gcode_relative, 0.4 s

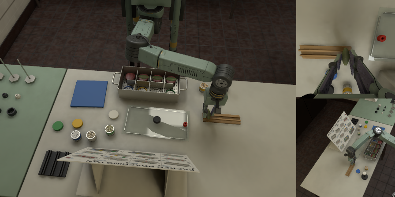R 702 310 48, 0 0 -100, 4 -100 0, 23. Base. Camera 1271 94 933, -57 -6 -82, -10 99 0

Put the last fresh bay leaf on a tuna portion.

G91 G1 X-23.1 Y-50.1 Z40.1 A0.0 B0.0 C13.5 S20.5
